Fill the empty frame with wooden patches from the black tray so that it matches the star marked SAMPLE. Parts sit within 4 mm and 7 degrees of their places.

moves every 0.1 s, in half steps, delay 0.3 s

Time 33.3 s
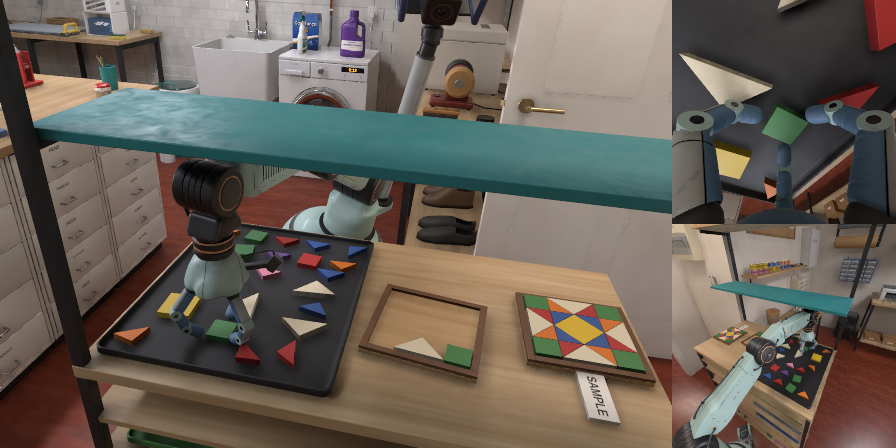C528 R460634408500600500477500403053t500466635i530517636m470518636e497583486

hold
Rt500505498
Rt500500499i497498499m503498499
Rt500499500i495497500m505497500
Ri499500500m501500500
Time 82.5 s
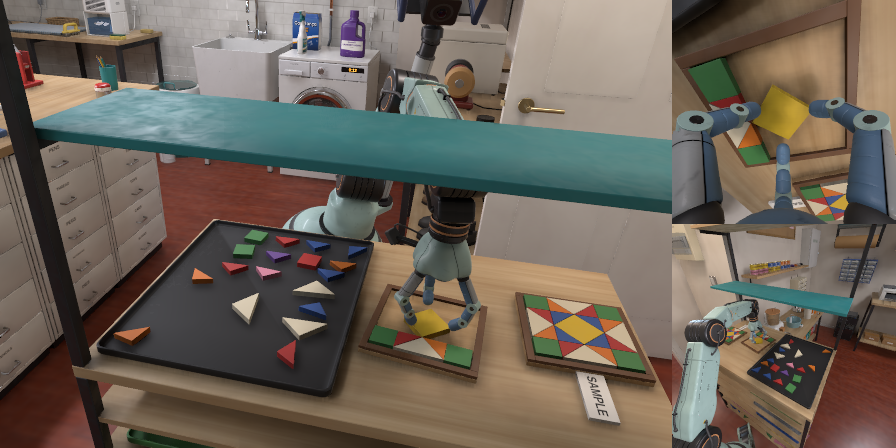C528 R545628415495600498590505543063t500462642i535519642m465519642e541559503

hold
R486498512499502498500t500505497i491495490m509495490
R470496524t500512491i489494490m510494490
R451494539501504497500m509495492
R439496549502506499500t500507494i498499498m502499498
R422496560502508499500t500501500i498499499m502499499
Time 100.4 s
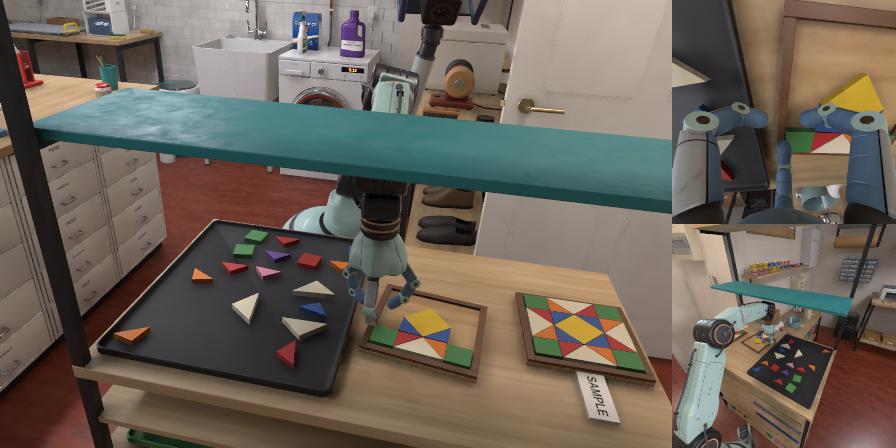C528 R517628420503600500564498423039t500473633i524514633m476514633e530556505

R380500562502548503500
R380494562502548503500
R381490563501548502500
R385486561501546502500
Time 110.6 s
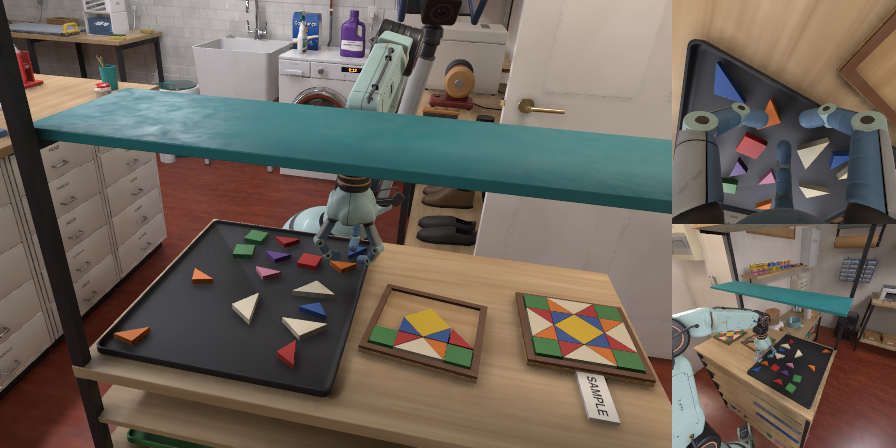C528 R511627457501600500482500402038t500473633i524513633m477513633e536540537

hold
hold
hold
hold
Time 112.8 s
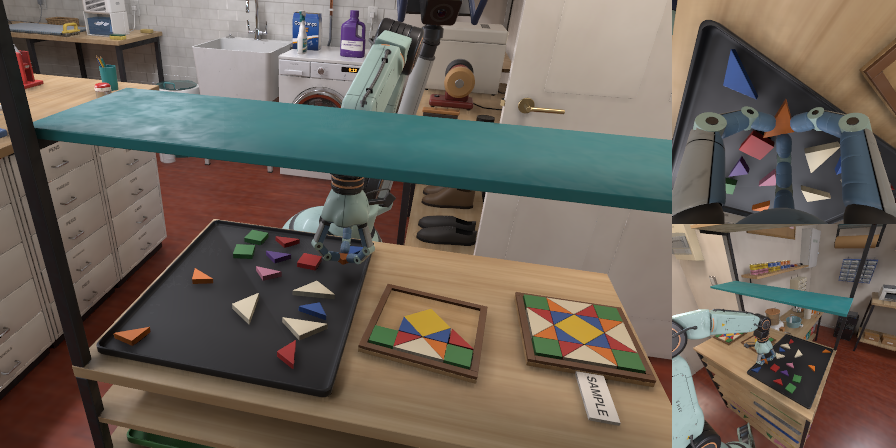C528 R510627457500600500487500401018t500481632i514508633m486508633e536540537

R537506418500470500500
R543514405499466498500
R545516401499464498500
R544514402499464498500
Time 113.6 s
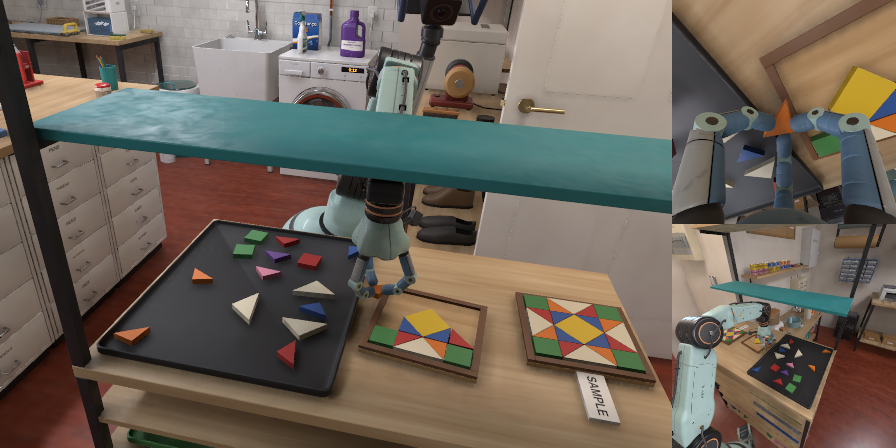C528 R525627423500600501531501405018t500481633i514508633m487508633e533554508

R511504476499492498500
R504504488
hold
R500500500498500501500
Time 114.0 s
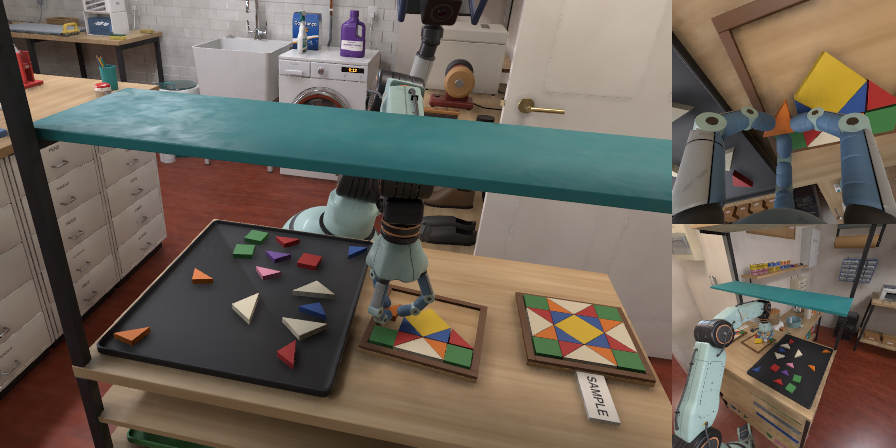C528 R529628413500600501542501409018t500481633i514508633m487508632e533561500

hold
Rt500506496i494495495m505494495
hold
hold
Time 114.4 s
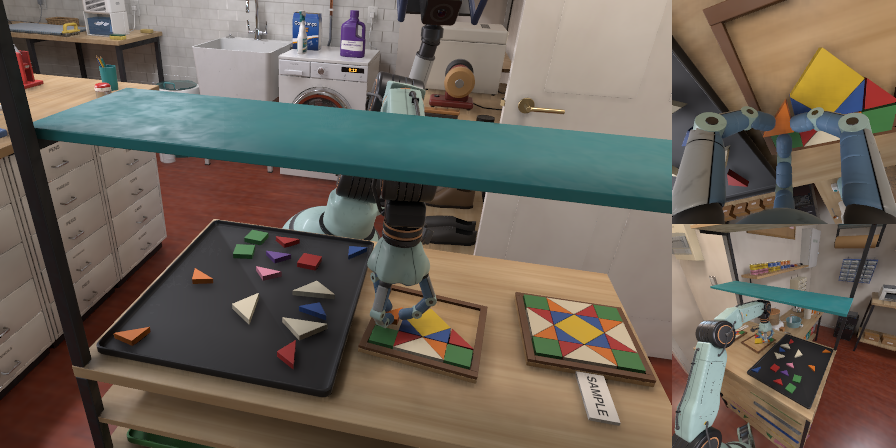C528 R530628413500600500542500409018t500481633i514508633m487508632e534561500

R501500497501500502500
R501502497503500505500
R502502496503500505500
R501502497502500503500
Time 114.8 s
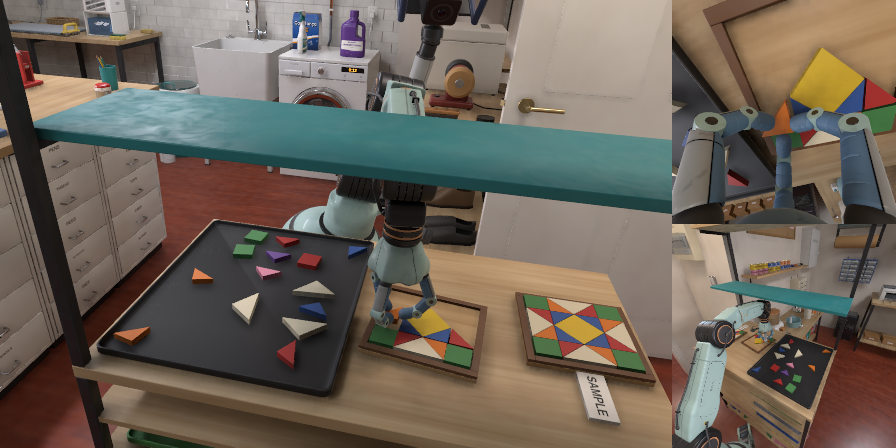C528 R529628413499600500542500409018t500480633i514508632m487507632e534561499

R500506500
R500508500
R502508499i494495496m505495497
R502506496
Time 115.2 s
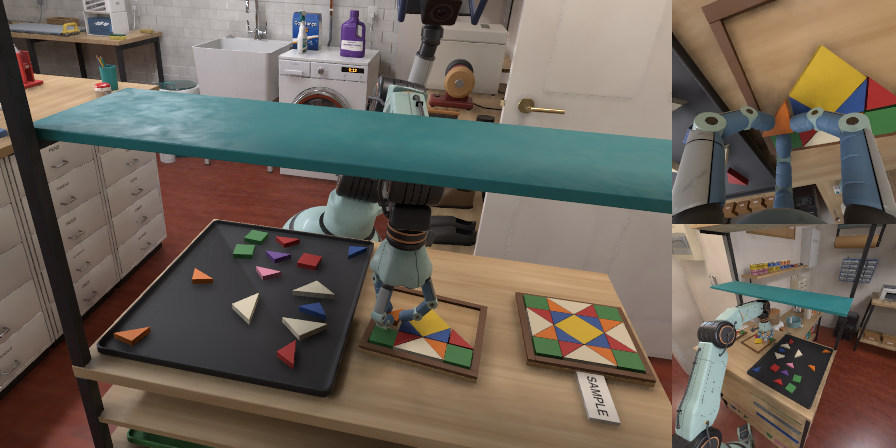C528 R529629412497600502542503409018t500480633i514508632m487507632e534563498

R502504496
R502506496
R502506499
hold
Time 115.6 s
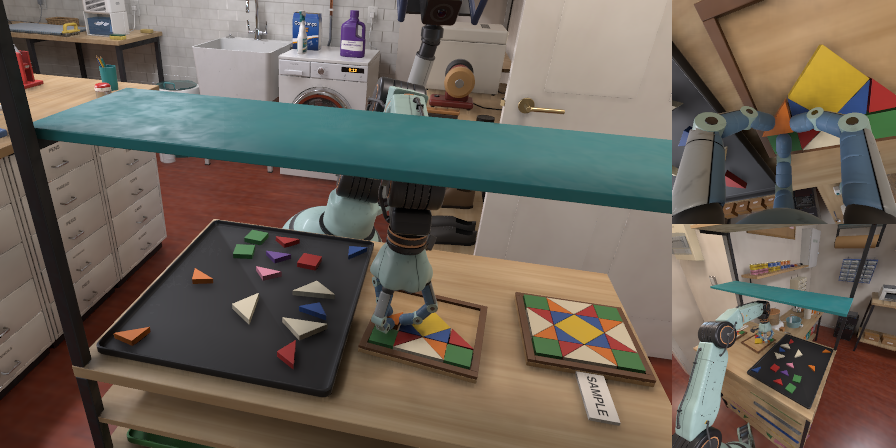C528 R530631412497600502542503409018t500480633i514508632m487507633e534563497

hold
Ri495495496m504495496
Rt500503498i498498498m502498498
Rt500499500i501500500m499500500
Rt500497500i502501500m498501500
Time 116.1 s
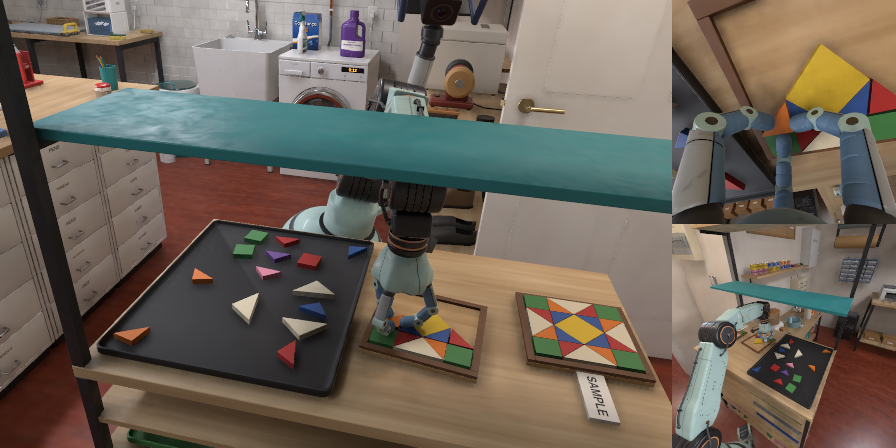C528 R530631412497600502542503409018t500480633i514508632m487507633e534563497

Rt500495500i504503500m496503500
Rt500488501i512507500m487508500
Rt500490500i512507500m487508500
hold
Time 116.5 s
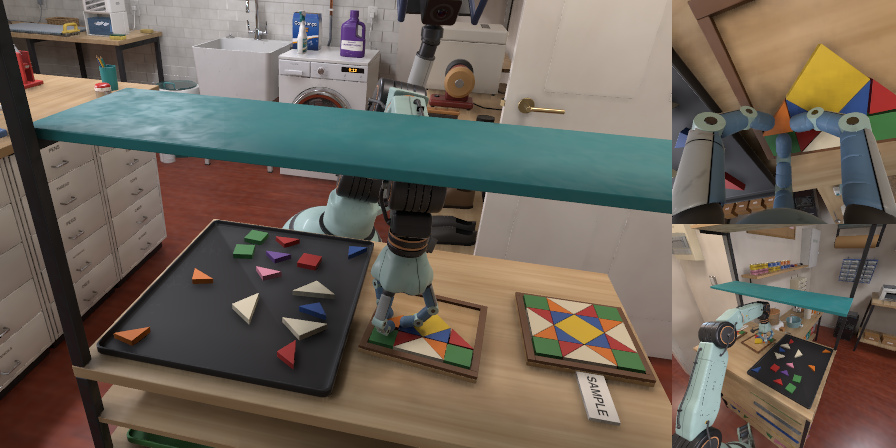C528 R530631412497600502542503409021t500479633i515508632m486508632e534563497

Ri504503500
R500494500
R500486500
R487484502
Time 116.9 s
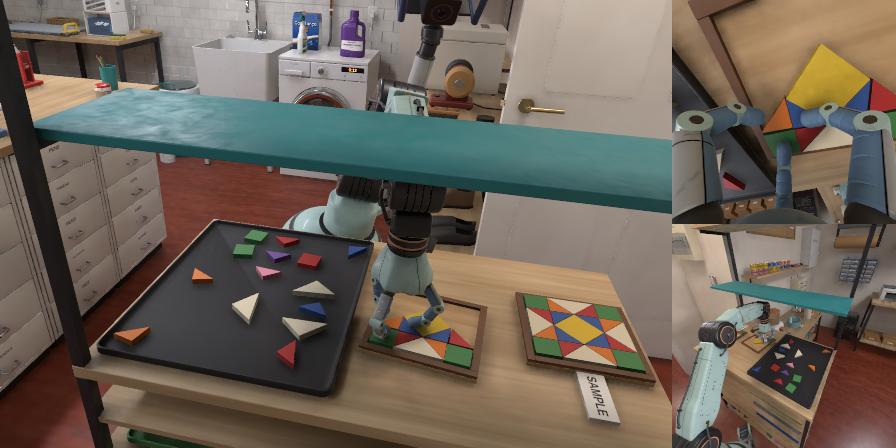C528 R530631412497600502542503409047t500468633i527515632m473516633e534563497

R470488505
R451496508
R431500512499498498500
R413502516
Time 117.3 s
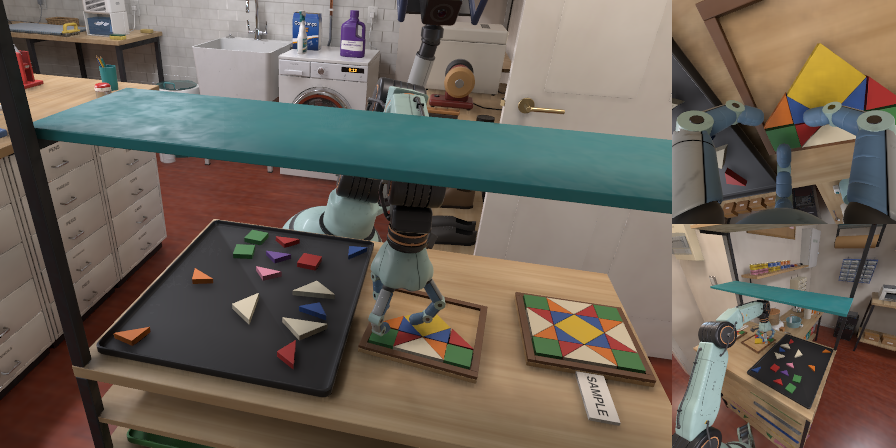C528 R528629412497600502542503409048t500468633i527516633m472516633e533563498

R398500519499500498500
R386502520
R386504520
R386504520500500500500
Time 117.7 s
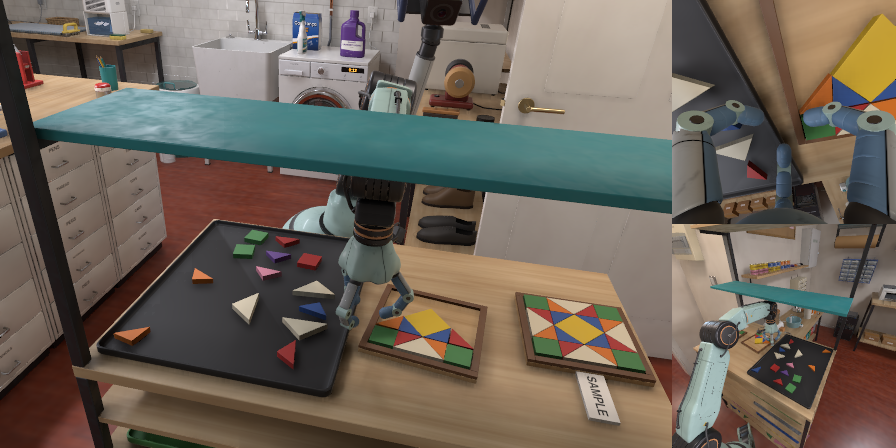C528 R512629415498600501543502410048t500468633i527516633m472516633e526560500

R386502520499500498500
R398500519
R413498516
R431498512498500501500
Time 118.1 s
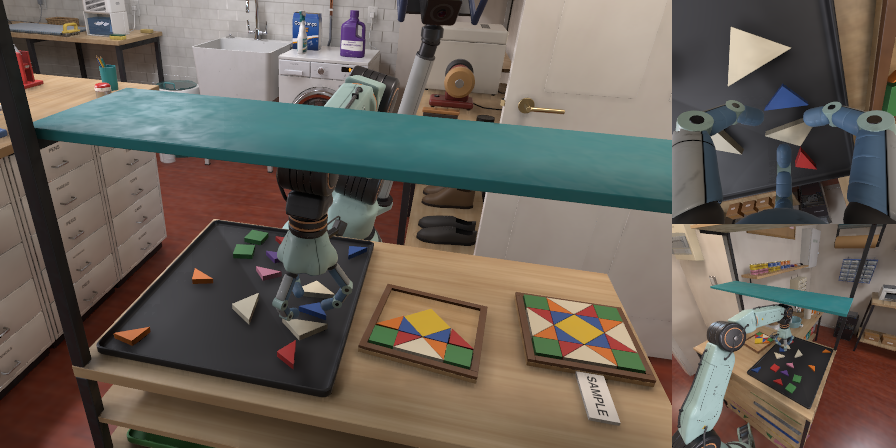C528 R487629420499600501543501410048t500468633i527516632m472516633e516560500

R449498510
R470500505
R487500502
R494498502
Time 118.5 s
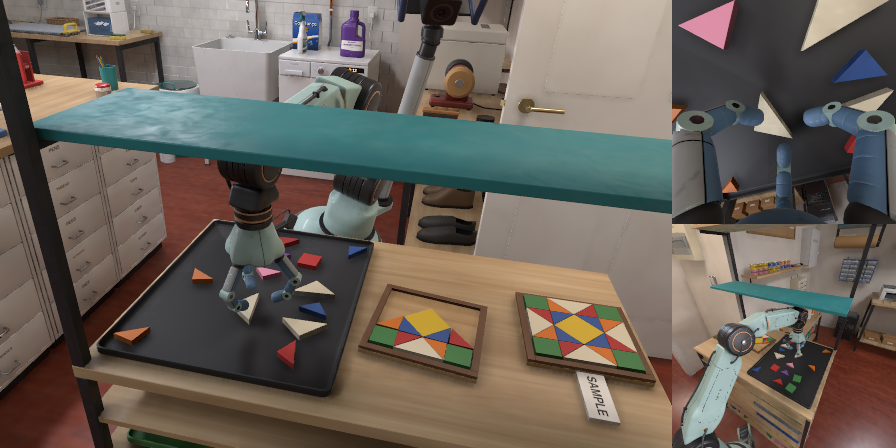C528 R470629423500600500543500410048t500468633i527516632m472516633e509561500

R498498501
hold
hold
hold
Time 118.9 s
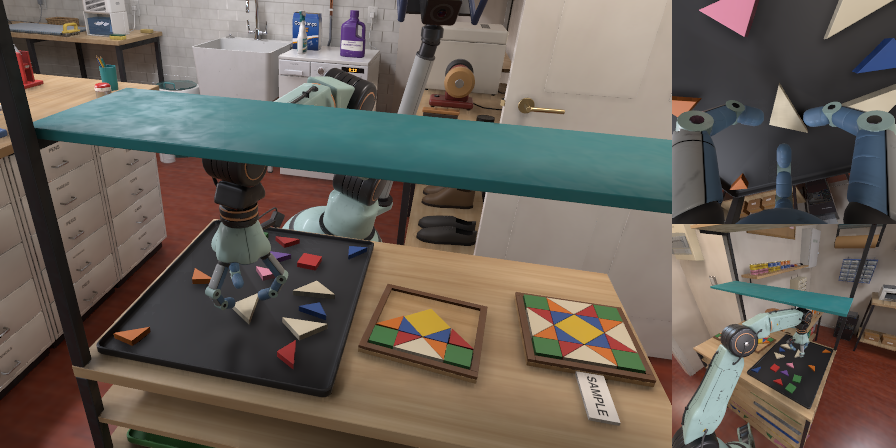C528 R466629424500600500543500410048t500468633i527516632m472516633e508561500

R500512500t500505500i496497500m504497500
R500522500500498500500
R500522500i496498500m504498500
R500518500t500507500i496498500m504498500
R500512500i496498500m504498500
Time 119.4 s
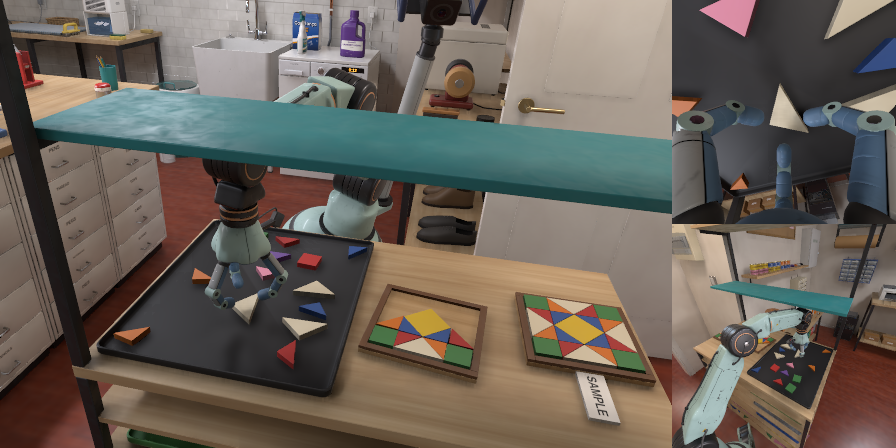C528 R467630424500600500543500410044t500470633i526515633m474515633e508561500

R502508499i496498500m504498500
Rt500503500i496498500m504498500
Rt500503500i496498500m504498500
Rt500498499i501500500m502499500
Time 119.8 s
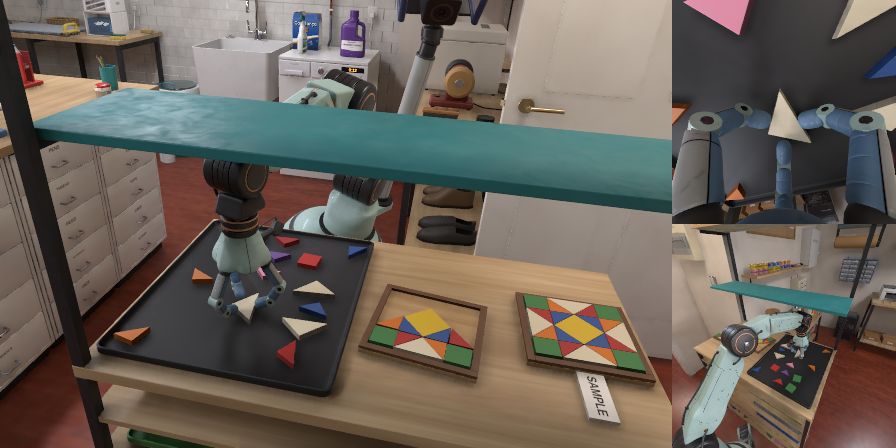C528 R467634424500600500544500410032t500477633i521512632m478512633e508562500

R500500500t500500498i497498498m503498498
R500494500t500502498i495497497m505497497
R500484500
R500474500t500504498i494497497m505497497
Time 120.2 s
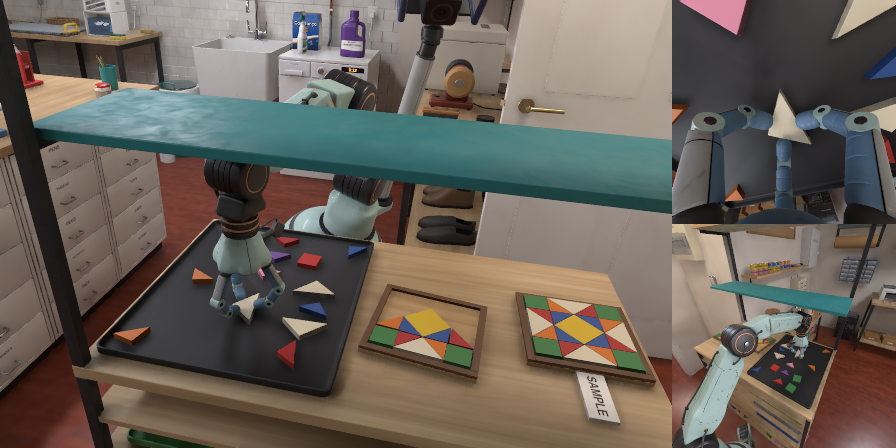C528 R467634424500600500544500410029t500477632i520511633m481511633e509562500

R503472501m506497497
R518482498502502499500t500505497i493496496m507497496
R537494495502504499500i492496496m508496496
R559500492500504500500
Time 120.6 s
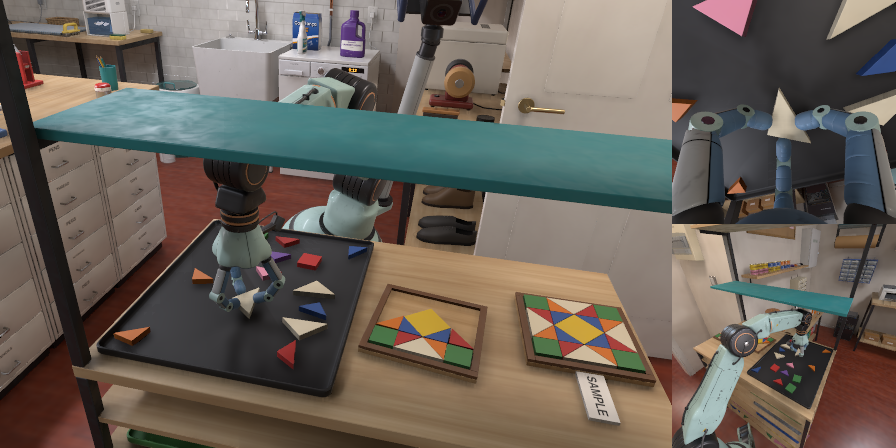C528 R467629424500600500544500410028t500477632i519511632m481511632e509561500

R578502492500506500500
R598500489500508500500i493496497m506497497
R613500486500510500500t500504498i495497497m505497497
R620500486500510500500
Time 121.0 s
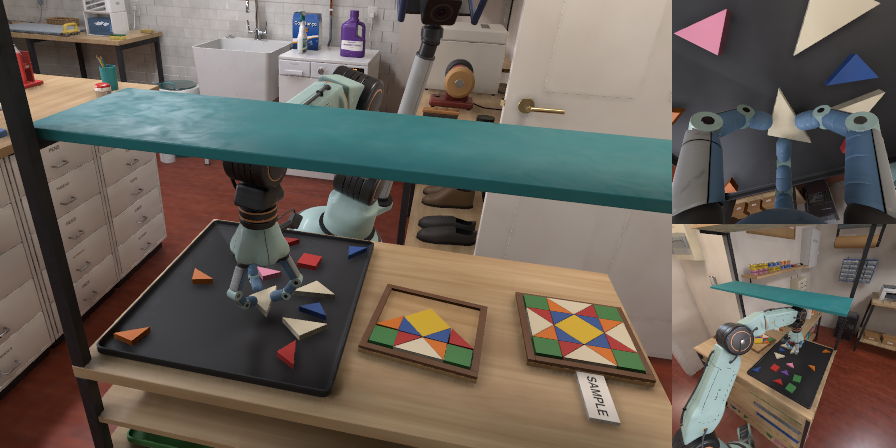C528 R479629422500600500540500408028t500477632i519511633m481511633e514559501

R618500487501510497500i494497497
R617498485501510497500i493496496m506497496
R619496484499510498500i494497497m505497497
R617494485500510500500i493496496m506497496
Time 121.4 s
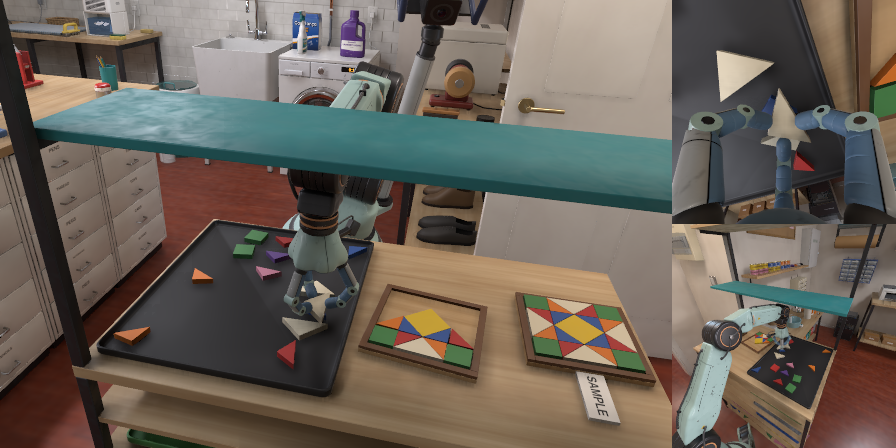C528 R504629419500600500533500406028t500477632i519511633m481511633e525557503

R618494487500510500500t500505497m507496496
R619496484501508497500i492495495
R617496485501508497500
R604498487499508498500
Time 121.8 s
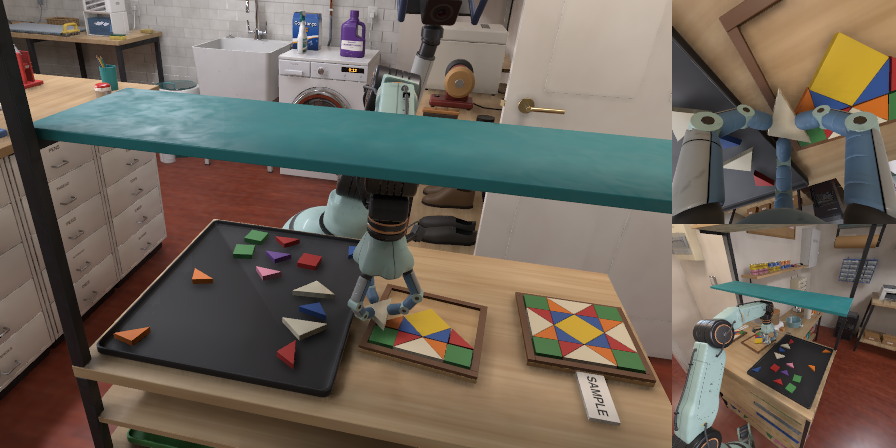C528 R530628415499600500526501403028t500477632i519511633m481511633e534559502

R587498491499508498500
R565504493
R546510494500504500500
R528510496
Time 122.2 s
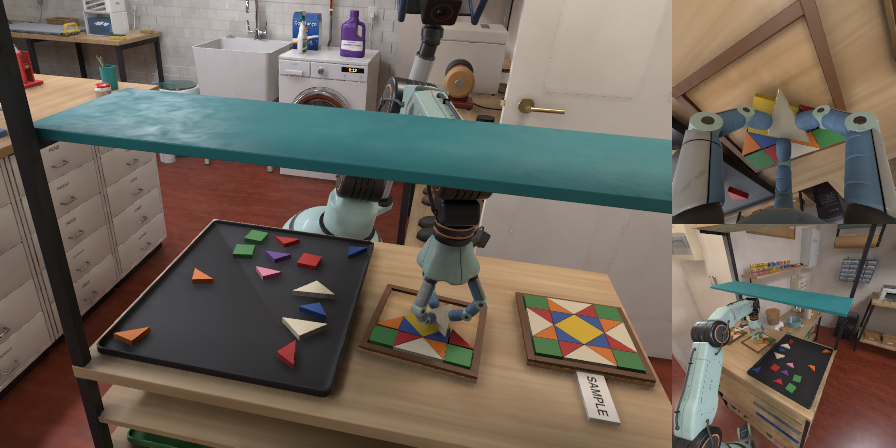C528 R553627412500600500520500402028t500477632i519511633m481511633e542564498

R513504498
R503500501501500497500
R500500500
hold
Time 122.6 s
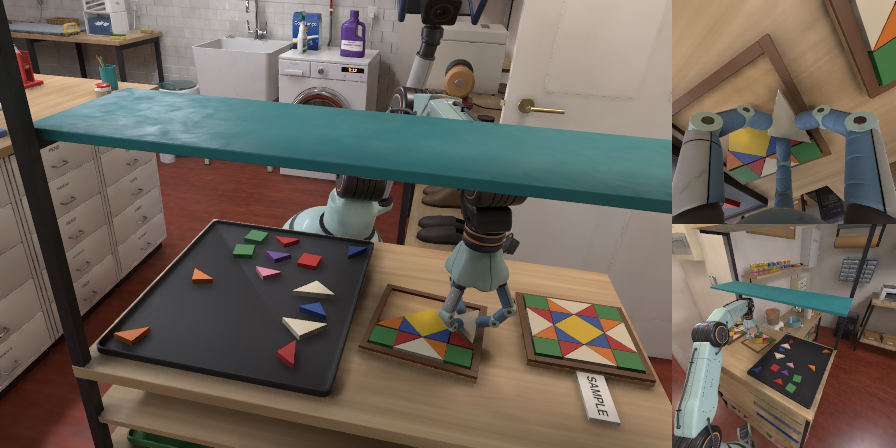C528 R560629411499600500518500402028t500477632i519511633m481511633e544566497

hold
hold
R499500498497500499500
R497502499496500498500
R497502499495500496500
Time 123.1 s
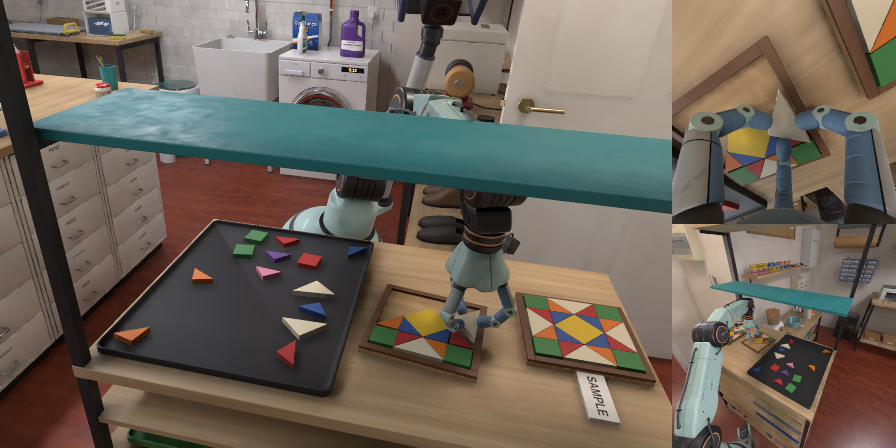C528 R560629411501600500518500402028t500477632i519511633m481511633e544567496

R499502498
R499504498
R500506500
R500508500
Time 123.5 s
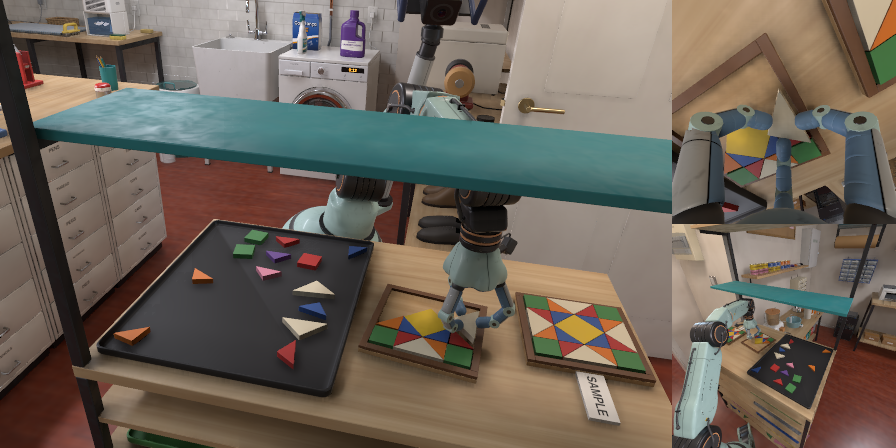C528 R559629411502600498518497402028t500477632i519511633m481511633e544565498

R500508500
R501508497
R500506493
R499504491
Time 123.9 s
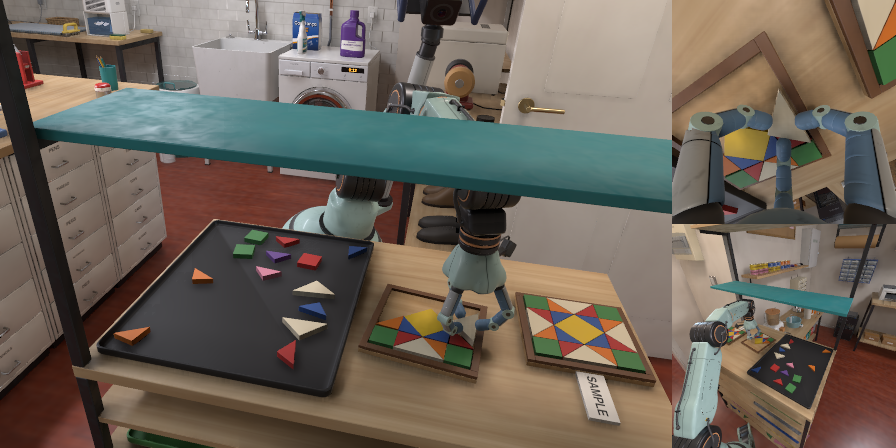C528 R559631411502600498518497402028t500477632i519511633m481511633e544565498

R497504492
hold
hold
hold
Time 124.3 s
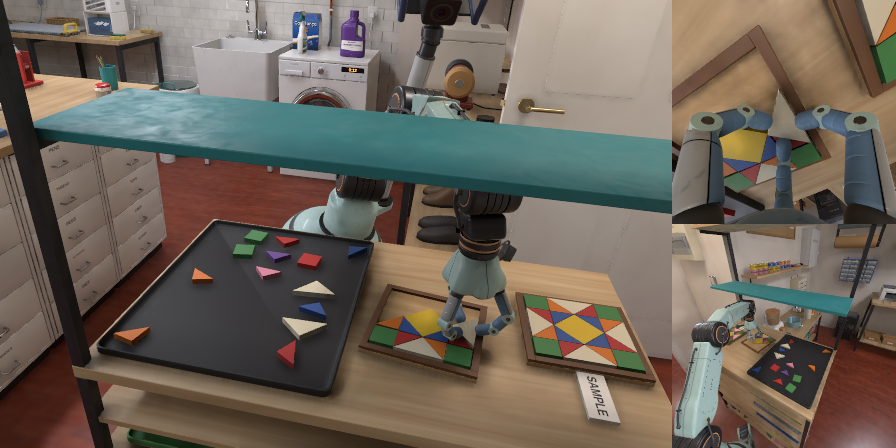C528 R559632409502600498518497402028t500477632i519511633m481511633e544566496

Rt500503499i496497498m503498499
R500498500t500500501i499500500m501500500
Rt500498500i502501500m498501500
Rt500495500i504502500m496502500
Rt500491500i509505500m491505500
hold
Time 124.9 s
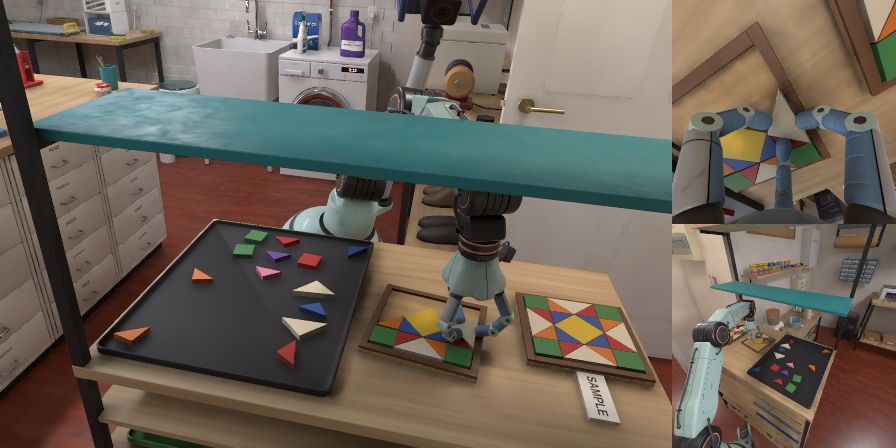C528 R559632409502600498518497402028t500477633i519511633m481511633e544566496

Ri505503500
hold
R502496499
R502488499
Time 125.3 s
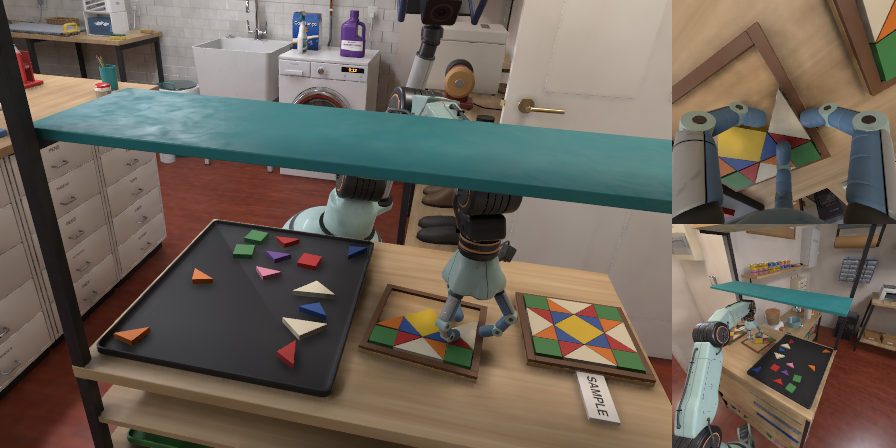C528 R559632409502600498518497402046t500469633i527515633m473515633e544566496

R491480501500502500500
R474476500500504500500
R452482500501506502500
R431496500501510502500
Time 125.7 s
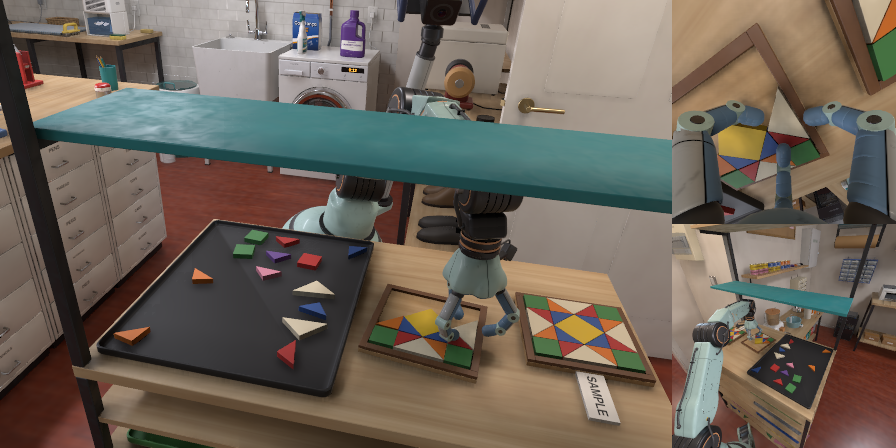C528 R559630409502600498518497402048t500468633i528516633m472516633e543566496

R412504500501514502500
R395504500503516501500
R386504501503518501500
R381506501501518502500
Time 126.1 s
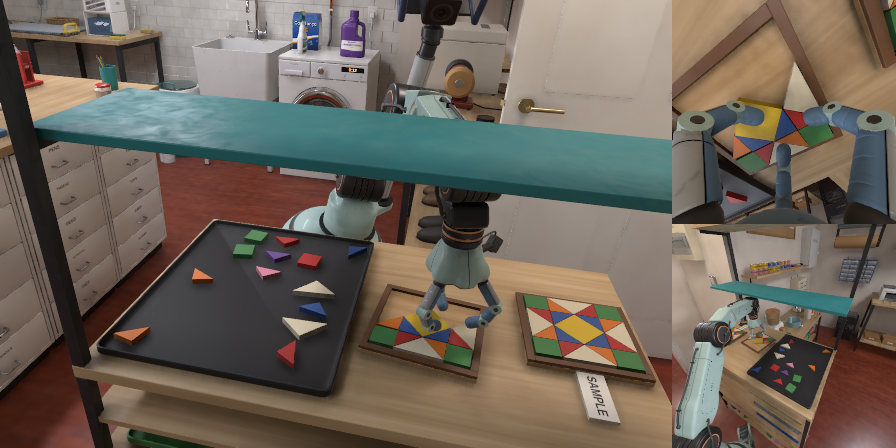C528 R547627409502600498512498401048t500468633i528516633m472516633e538564497

R383504500501518502500
R383504500501518502500
R390504500501518502500
R405498500501514502500
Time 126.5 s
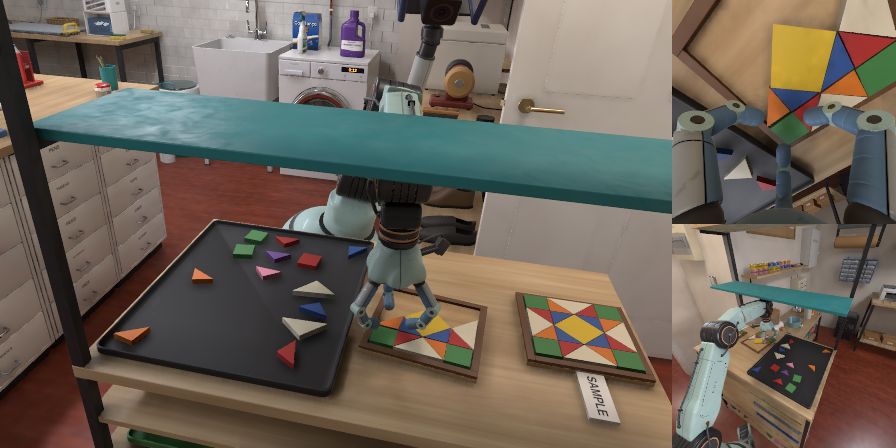C528 R522628410501600499498499400048t500468633i528516633m472516633e529563497

R423498500501512502500
R445500500499510503500
R464502500
R481502500501502502500
